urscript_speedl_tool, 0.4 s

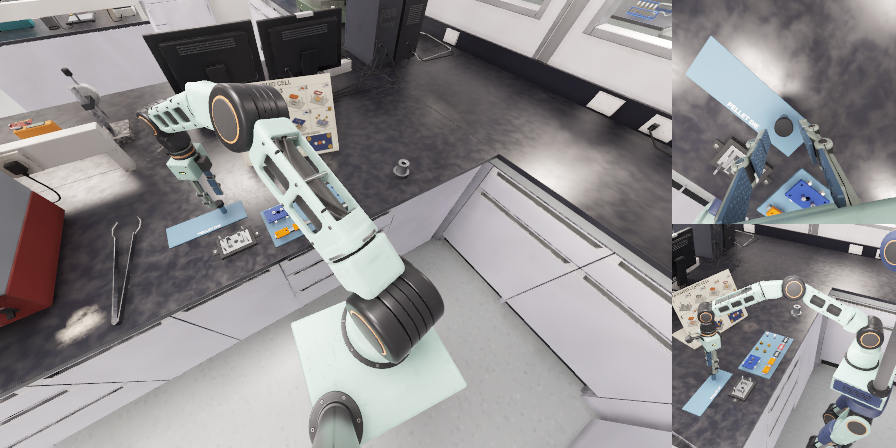R -416 585 501, 1 100 -1, 6 1 100, 48. Base. Camera 1529, 0 83 55, 100 0 0

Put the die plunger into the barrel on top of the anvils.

speedl(in_tool([0.000, 0.000, 0.014, 0.00, 0.00, 0.00]), a=5)
rq_move(165)
set_base([0.000, 0.000, 0.000])
